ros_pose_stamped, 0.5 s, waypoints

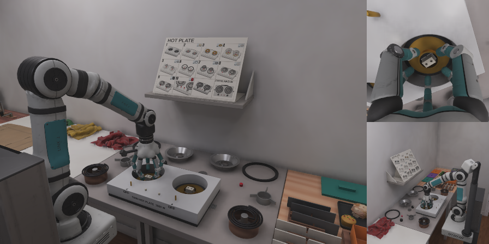R 436 -67 56, 1 0 -100, 100 0 1, 67, tips 0 -41 147, 39 -13 147, 25 35 147, -25 34 147, -41 -13 147. Base. Camera -315 -622 609, 84 43 -33, 45 -89 -1
pose: {position: {x: 0.4357, y: -0.0671, z: 0.0560}, orientation: {x: 0.707, y: 0.707, z: 0.005, w: 0.002}}
gripper: {position: 0.0673}
thumb: {thumb_x: 0.0000, thumb_y: -0.0408, thumb_z: 0.1465}
index: {index_x: 0.0392, index_y: -0.0130, index_z: 0.1470}
middle: {middle_x: 0.0249, middle_y: 0.0345, middle_z: 0.1469}
ring: {ring_x: -0.0246, ring_y: 0.0336, ring_z: 0.1467}
little: {little_x: -0.0406, little_y: -0.0133, little_z: 0.1467}
base: {forward: 0.0000, left: 0.0000, turn_left: 0.000}

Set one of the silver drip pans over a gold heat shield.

pose: {position: {x: 0.4360, y: -0.0663, z: 0.1030}, orientation: {x: 0.708, y: 0.706, z: -0.002, w: 0.003}}
gripper: {position: 0.0672}
thumb: {thumb_x: 0.0000, thumb_y: -0.0405, thumb_z: 0.1465}
index: {index_x: 0.0399, index_y: -0.0130, index_z: 0.1469}
middle: {middle_x: 0.0245, middle_y: 0.0343, middle_z: 0.1469}
ring: {ring_x: -0.0246, ring_y: 0.0334, ring_z: 0.1466}
little: {little_x: -0.0395, little_y: -0.0132, little_z: 0.1467}
base: {forward: -0.0002, left: -0.0004, turn_left: 0.000}
